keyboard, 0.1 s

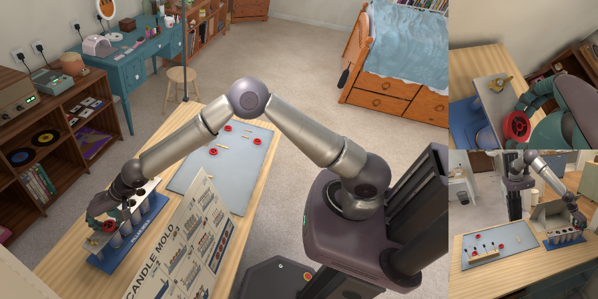R -299 752 417, 0 100 0, -98 0 -20, 35, tips 15 20 124, 24 71 126, 6 70 126, -10 42 56, -22 42 51. Base. Camera 891, 5 70 72, 100 -8 0

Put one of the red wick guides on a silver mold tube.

> w1 x15
